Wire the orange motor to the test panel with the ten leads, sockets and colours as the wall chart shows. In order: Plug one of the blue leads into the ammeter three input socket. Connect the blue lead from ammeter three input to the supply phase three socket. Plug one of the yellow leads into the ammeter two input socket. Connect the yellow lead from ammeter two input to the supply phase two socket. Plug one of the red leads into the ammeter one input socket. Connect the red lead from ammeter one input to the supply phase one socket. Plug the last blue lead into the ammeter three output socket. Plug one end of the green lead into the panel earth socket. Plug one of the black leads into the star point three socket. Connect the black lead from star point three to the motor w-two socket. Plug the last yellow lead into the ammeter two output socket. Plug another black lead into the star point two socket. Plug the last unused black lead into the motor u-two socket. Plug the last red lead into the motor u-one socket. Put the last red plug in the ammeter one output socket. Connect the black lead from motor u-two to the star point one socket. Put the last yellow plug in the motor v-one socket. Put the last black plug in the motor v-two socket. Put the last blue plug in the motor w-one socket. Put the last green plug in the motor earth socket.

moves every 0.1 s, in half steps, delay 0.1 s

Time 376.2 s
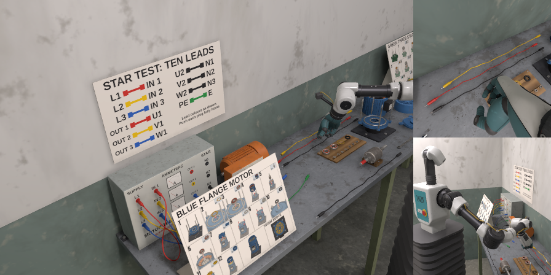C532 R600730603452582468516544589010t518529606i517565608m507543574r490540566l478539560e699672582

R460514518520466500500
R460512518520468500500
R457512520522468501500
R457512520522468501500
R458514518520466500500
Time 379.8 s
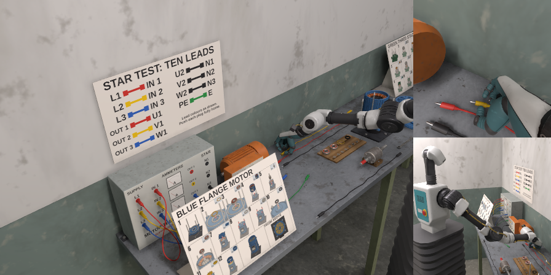C532 R565754613476595482440500580010t518529606i517565608m507543574r490540566l478539560e660688565

R503502496
hold
Rt500505500i501495500
hold
Ri501495500
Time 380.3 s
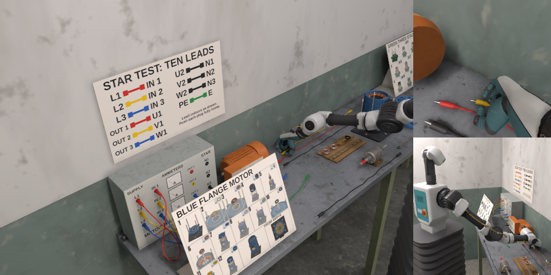C532 R565755613476595482440500580009t518530606i518564608m507543574r490540566l478539560e659688565

Ri500495500
Ri500495500
Rt499502500i500495500
Rt499503500i500498500
Rt500506497i501493496m500500499r500500499l501500499
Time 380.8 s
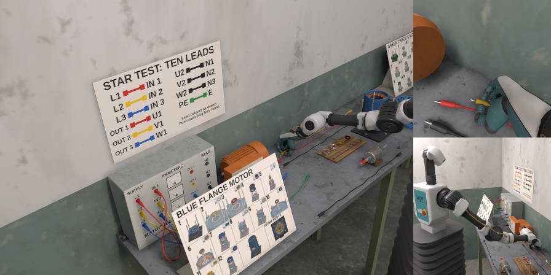C532 R565755613476595482440500580001t518534606i518557608m507543574r490540566l478539560e659688565

Rt501514492i503486491m500500497r500500497l501500497
Rt502520488i504481487
Rm500500497r500500497
Rm500500497r500500497l501500497
Ri504482488m500500497
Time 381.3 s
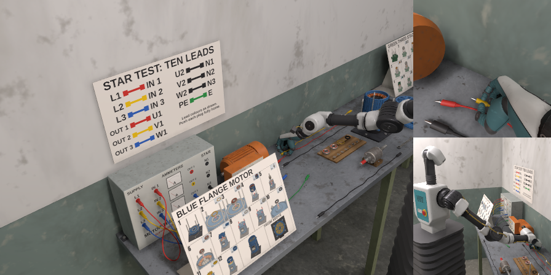C532 R565755613476595482440500580000t518536606i519555607m507543571r490540563l479539557e659688565

Rm500500497r500500497
Rt502520488m500500497r500500497l500500498
hold
R500494498i504481487m500500497r500501497l500501498
R500488498
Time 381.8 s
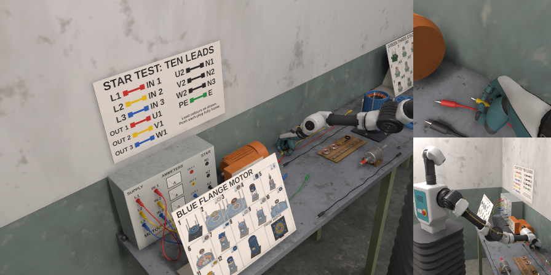C532 R565755613476595482440500580000t518536606i519555607m507544566r491540559l479539553e659688565

R500478498t502518489i504482488m500501498l500501499
R502466498500502502500t501515492i503486491m500501498r499501498l500501499
R502452498t500510495i502490495l500501499
R503440496499504504500m500501499r499501499l500501499
R503426496497506505500i501490494r500502499
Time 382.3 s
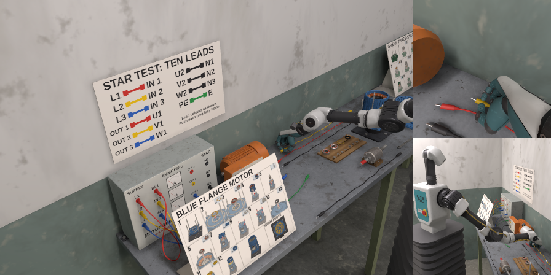C532 R565750613475595482441500581000t518536606i520555608m507545563r490541556l479541551e662688566

R504416499497508505500
R504402499496508507500t502512493i499489493
R507396497496510507500t502513492i501487492
R507390497496510509500t502515491i503486490
R507386497496510509500t502517490i503484489
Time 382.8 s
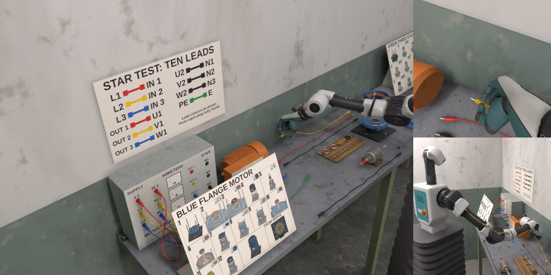C532 R566728614468593482447498585000t518536607i519555609m507545562r490543555l478542551e669685572

R507386497494510509500t502519488i503482487
R505386497494510509500t503521486i504481485
R505386497496510511500t503519488i504482487
R507386497496508511500t502517489i503484488
R507386497496506511500t502513493i503487492m500500499l500501499
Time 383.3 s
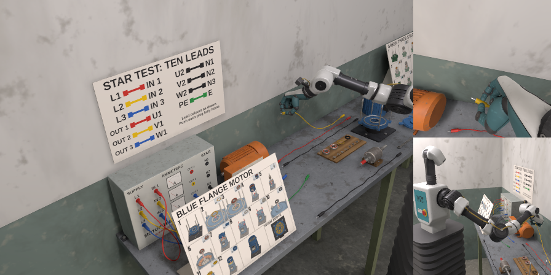C532 R567699614458589482456497590000t518536606i519555609m507545562r490543555l478542551e673676579

R507390497496506509500t501510495i502490494
R507388497496506511500
R507386497496506511500m500500501l500500501
R507386497496504511500
R507388495496504511500
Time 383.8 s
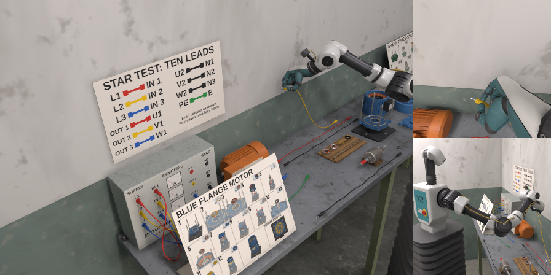C532 R568671614448584482462497592000t518536606i519555609m507545562r490543555l478542550e674665585

R507388493496504511500
R508386491498504512500
R510388490498504512500
R511388486498504512500
R513392476500502512500
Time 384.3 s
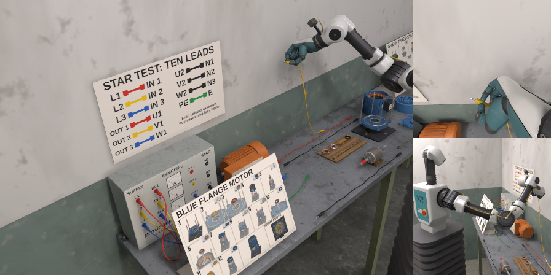C532 R570642613439577481466496594000t518536606i519555609m507545562r490543555l478542551e669656588

R517394467500502512500
R524402454500502512500
R533416439500500510500
R540432423500498508500
R547450410499496506500t501511494i502489492
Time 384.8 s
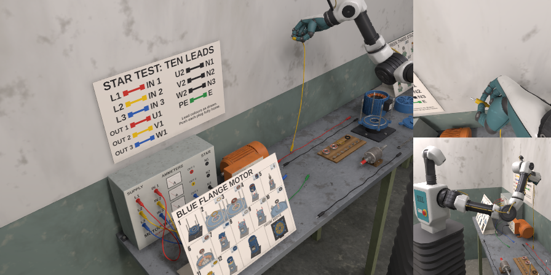C532 R574617604431570482468493594000t518536606i519555609m507545562r490543555l478542551e664648589

R549468402499494506500t502513493i503487491
R549478402501492506500t502515491i503485489
R548484404501490504500t502517490i502483488
R548488406501488504500t503519489i504482487
R542492413501488504500t503521487i505481485
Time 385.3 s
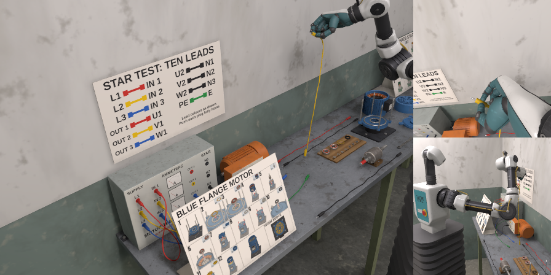C532 R587609580428566479464491593000t518536606i519555608m507545563r490543555l478542551e667645590

R536496424501488504500
R532496433501488504500
R528496442501488504500
R522496453500490502500
R516496460500492502500t502519488i504482486
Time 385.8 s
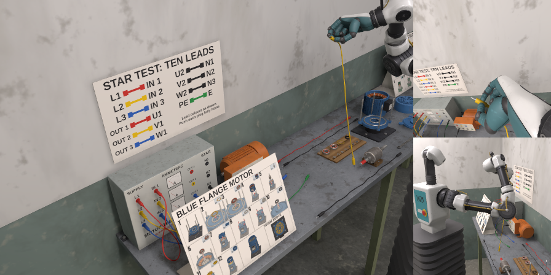C532 R596608561427563473456487589000t518536606i519555609m507545563r490543555l478542551e672642592

R510496469t501514492i503485490m500500499l500500499
R506496479502496500500t501510495i502489493
R503496486i502490493
R501496494500498500500l501500500
R499496496m500500501
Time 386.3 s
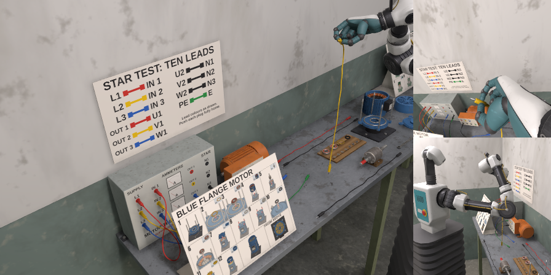C532 R599608555428563470452487587000t518536607i522555609m507545562r490543555l477542550e672641592

hold
hold
hold
hold
hold
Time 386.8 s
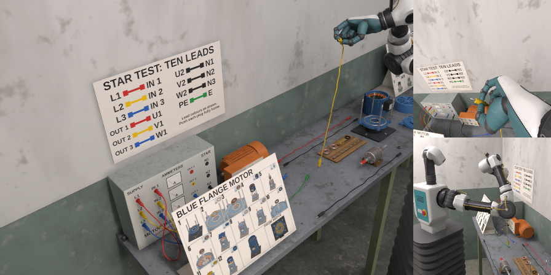C532 R599608555428562469452487586000t518536607i522555609m507545563r490543555l478542550e672641592

R497496493
hold
hold
R497496495
hold
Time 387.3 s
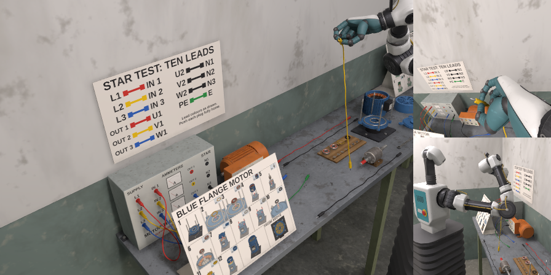C532 R599608555428562469452487587000t518536607i522555609m507545563r490543555l478542550e671641592

hold
Rt502510495i499489493
hold
hold
hold
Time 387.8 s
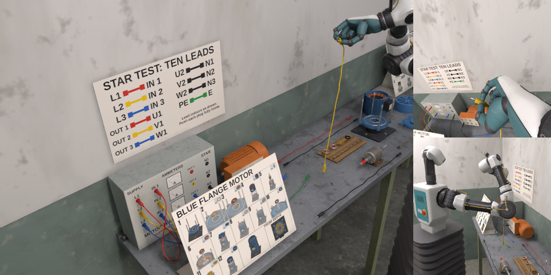C532 R599608555428562469452487587000t519536607i520555609m507545563r490543555l478542550e671641592

hold
hold
hold
hold
hold
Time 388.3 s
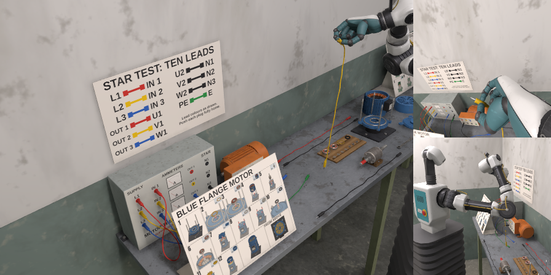C532 R599608555428562469452487587000t519536607i520554609m507545563r490543555l478542550e671641592

hold
hold
hold
hold
hold
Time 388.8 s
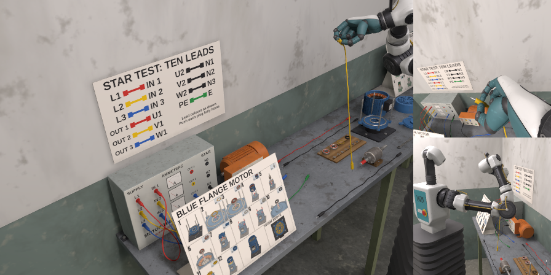C532 R599608555428562469452487587000t519536607i520554608m507545563r490543555l478542550e671641592

hold
Rt503510495i501491494
hold
hold
Rt501511494i498490493
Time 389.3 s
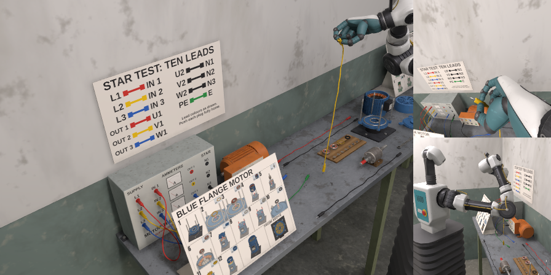C532 R599608555428562469452487587000t520535607i522554609m507545563r490543555l478542550e671641592

hold
Ri497489492
hold
hold
Rt503511494i499490494
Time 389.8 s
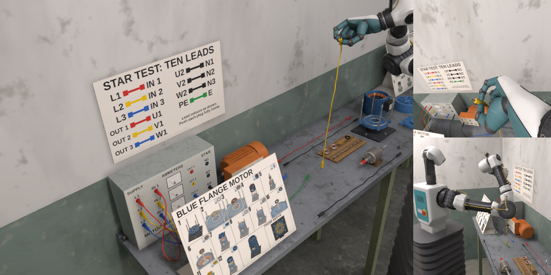C532 R599608555428562469452487586000t519535607i522554608m507545563r490543555l478542550e671641592

hold
Ri501491494
Ri502492495
hold
Ri497489492
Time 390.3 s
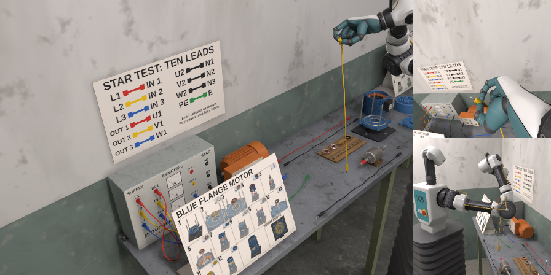C532 R599608555428562469452487587000t521535607i523554609m507545563r490543555l478542550e671641592

Ri500490493
hold
hold
Ri502492495
hold
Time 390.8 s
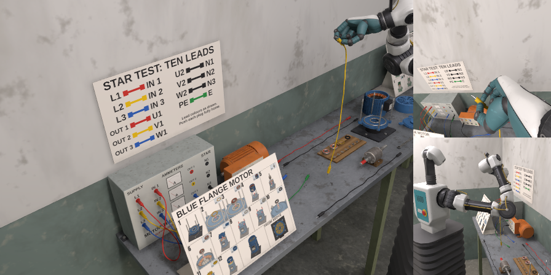C532 R599608555428562469452487587000t521535607i519554608m507545563r490543555l478542550e671641592

hold
hold
Ri501490494
hold
hold
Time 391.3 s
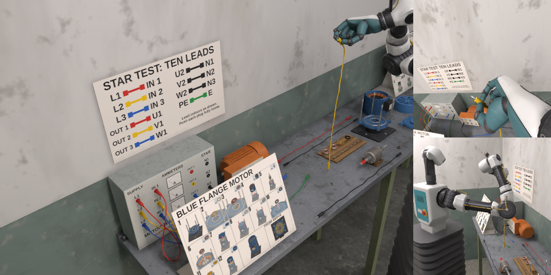C532 R599608555428562469452487587000t521536607i520555608m507545563r490543555l478542550e671641592

hold
hold
hold
hold
hold
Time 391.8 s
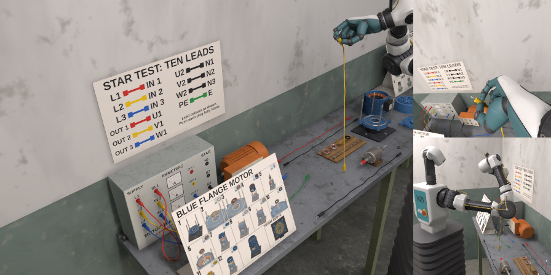C532 R599608555428562469452487587000t521536607i521554609m507545563r490543555l478542550e671641592

hold
hold
hold
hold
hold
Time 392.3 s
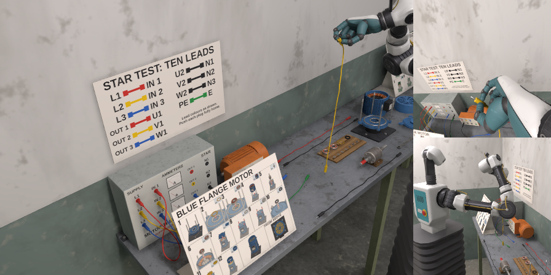C532 R599608555428562469452487587000t521536607i521554609m507545563r490543555l478542550e671641592

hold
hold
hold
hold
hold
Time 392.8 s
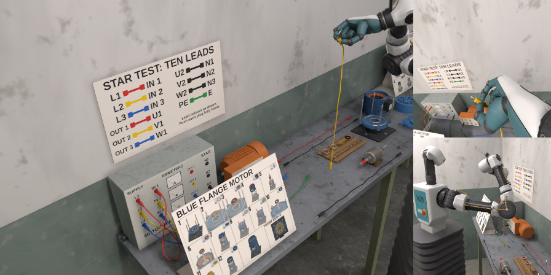C532 R599608555428562469452487587000t521536607i521554609m507545563r490543555l478542550e671641592

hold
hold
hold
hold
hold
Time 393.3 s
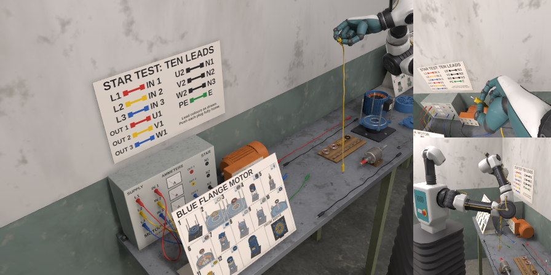C532 R599608555428562469452487587000t521536607i521554609m507545563r490543555l478542550e671641592

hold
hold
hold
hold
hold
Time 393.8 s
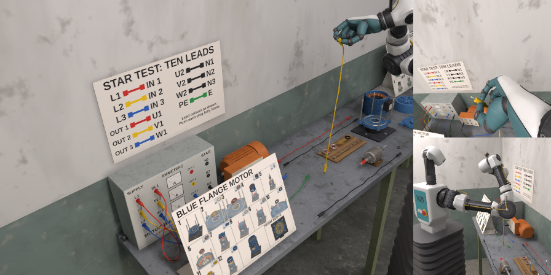C532 R599608555428562469452487587000t521536607i521554609m507545563r490543555l478542550e671641592

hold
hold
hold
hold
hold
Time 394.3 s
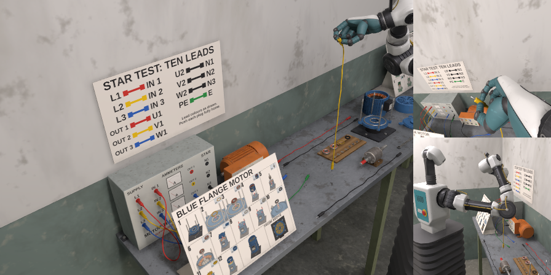C532 R599608555428562469452487587000t521536607i521554609m507545563r490543555l478542550e671641592

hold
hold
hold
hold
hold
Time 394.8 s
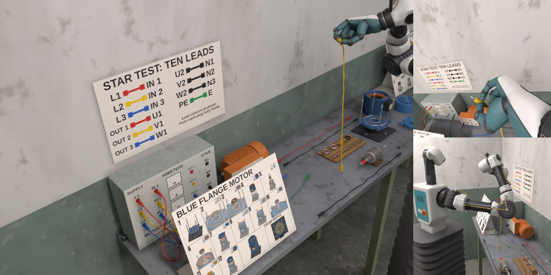C532 R599608555428562469452487587000t521536607i521554609m507545563r490543555l478542550e671641592

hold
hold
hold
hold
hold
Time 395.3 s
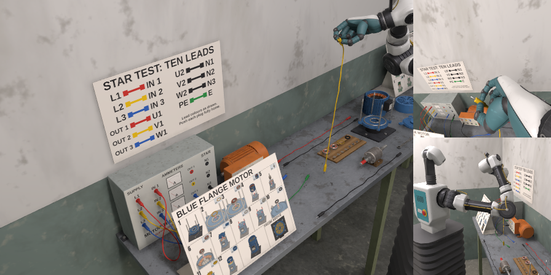C532 R599608555428562469452487587000t521536607i521554609m507545563r490543555l478542550e671641592

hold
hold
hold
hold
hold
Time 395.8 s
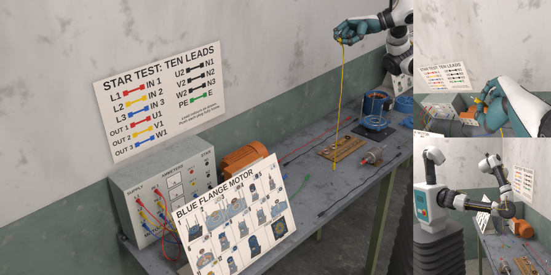C532 R599608555428562469452487587000t521536607i521554609m507545563r490543555l478542550e671641592

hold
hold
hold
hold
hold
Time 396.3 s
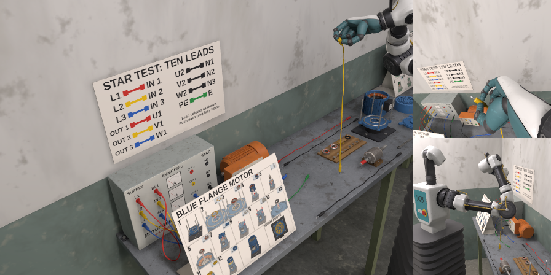C532 R599608555428562469452487587000t521536607i521554609m507545563r490543555l478542550e671641592

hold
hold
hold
Rt500510494
hold
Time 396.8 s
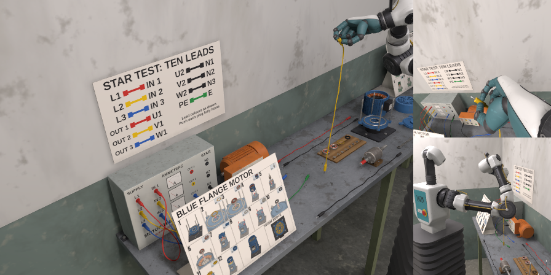C532 R599608555428562469452487587000t521536607i521554609m507545563r490543555l478542550e671641592

hold
hold
hold
hold
hold
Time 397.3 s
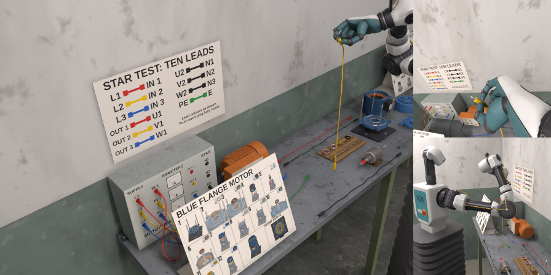C532 R599608555428562469452487587000t520536607i521555609m507545563r490543555l478542550e671641592

hold
hold
hold
hold
hold
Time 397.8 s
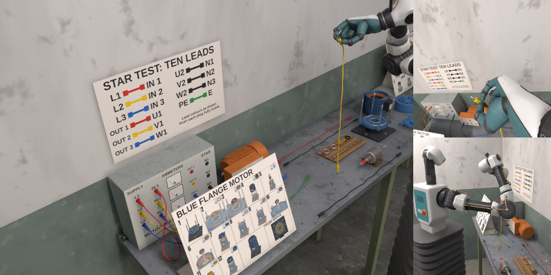C532 R599608555428562469452487587000t520536607i521555609m507545563r490543555l478542550e671641592

hold
hold
hold
hold
hold
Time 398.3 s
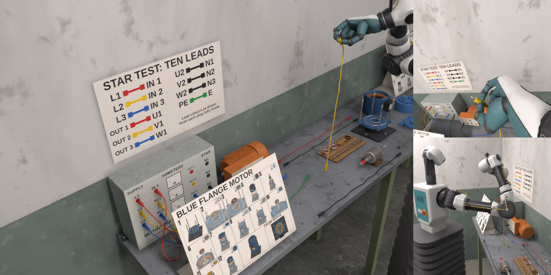C532 R599608555428562469452487587000t520536607i521555609m507545563r490543555l478542550e671641592

R499498494
R497502493498500498500
R498508489496498497500
R497514485495498495500
R497520483493498493500
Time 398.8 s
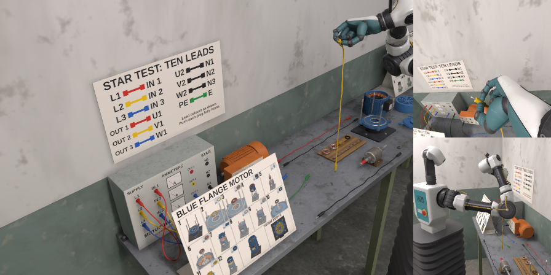C532 R599609554429563468451489586000t520536607i521555609m507545563r490543555l478542550e671642592

R496526479490496490500
R495536476488496489500
R495544476486496487500
R492554480483500484500
R489560485481502482500
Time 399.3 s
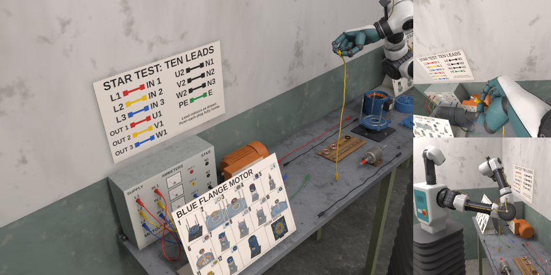C532 R598618549435565460448501586000t520536607i521555609m507545563r490543555l478542550e670645591

R487570495482508480500
R486574507482514480500t500511494i500489492
R488578520482520478500t500510495i500490493
R492578529484524476500t501512493i501488492l500499501
R499574536486526479500t501514492i502486491
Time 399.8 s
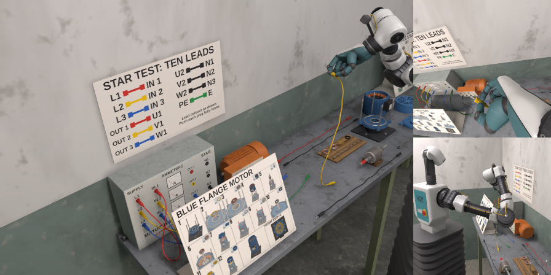C532 R596637550443568454458524588000t520536607i520555609m507545563r490543555l478542550e673653590

R502572541488528479500t501517490i503485490
R508566542492530480500t502519488i504484488
R510560539494528480500t502520487i505482487
R511550535495526485500t502521486i504481486
R512542531497522487500t501520487i504483487
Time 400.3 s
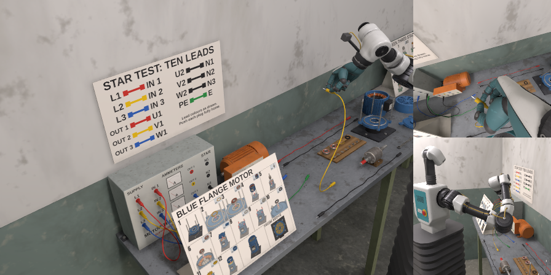C532 R597657561445574461486539591000t520536607i519555608m507545563r490543555l478541551e682656590

R512532523498518489500t501517490i503485490
R509524518498514491500t500512493i502489493m500500499l500501499
R506516511499510494500t500510494i502490494
R503508505l501500500
R500502500500502498500i500490493
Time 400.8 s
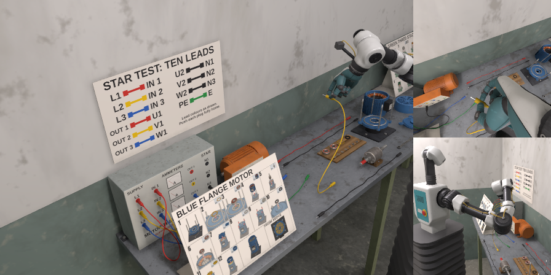C532 R600666568446577467504542591000t520536607i521555609m507545562r490543555l477542550e687654591

hold
hold
hold
hold
hold
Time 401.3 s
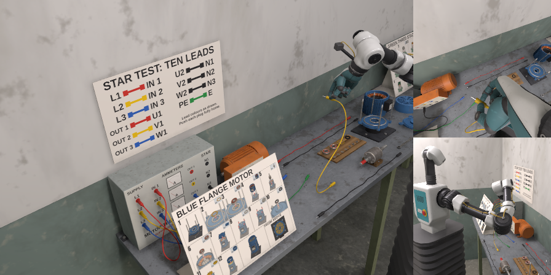C532 R600667569446578467505542591000t519535607i519555608m507545562r490543555l478542550e687654590

hold
hold
hold
B501500503
B506501512
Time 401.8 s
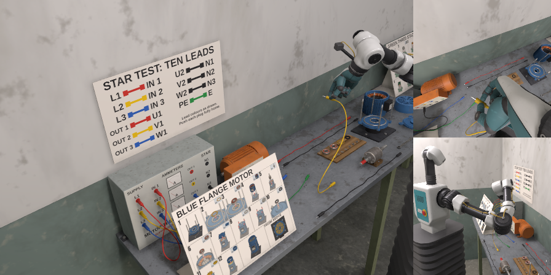C532 R600667569446578467505542591000t519535607i519555608m507545562r490543555l478542550e687654591

B513502526
B519503540
B525504552
B530506562
B534507569
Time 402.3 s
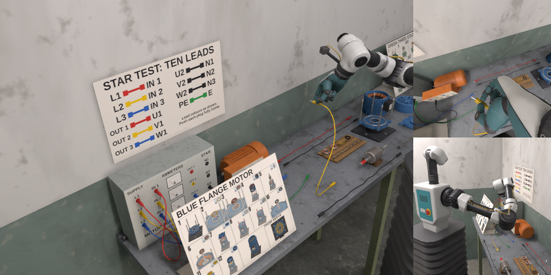C532 R582666560450578461495542591000t519535607i519555608m507545562r490543555l478542550e665655591

B536507573
B536507574
B534507572
B532506567
B528505558
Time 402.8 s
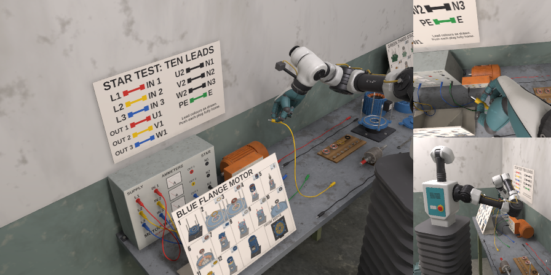C532 R540667531463578450471542586000t519535607i519555608m507545562r490543555l478542550e614655583

B523504548
B516503534
B509502520
hold
hold
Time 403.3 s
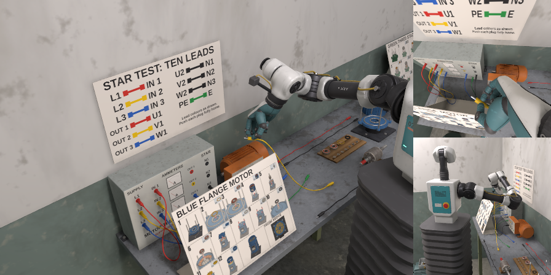C532 R520667509471578445458542581000t519535607i519555608m507545562r490543555l478542550e586654573

hold
hold
hold
hold
hold
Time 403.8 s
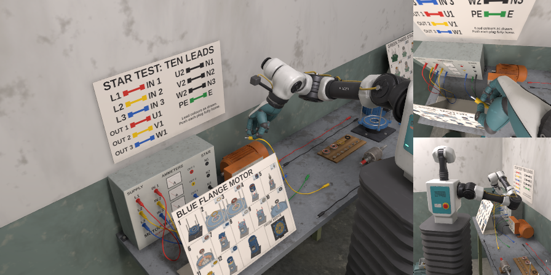C532 R521667509471578444458542580000t519535607i519555608m507545562r490543555l478542550e585654573

hold
hold
hold
R495504497498506500500
R484514497494512499500
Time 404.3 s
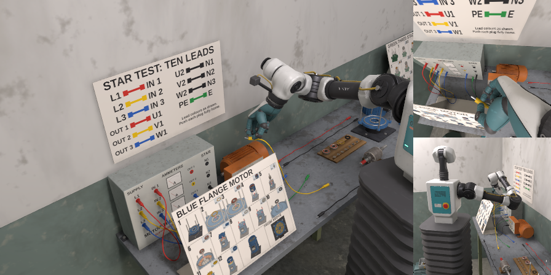C532 R521666509471578444458542580000t519535607i519555608m507545562r490543555l478542550e585654573

R474526497488522498500
R466534497484530497500
R462540496482534496500
R460542496482534496500
R462542496482534496500
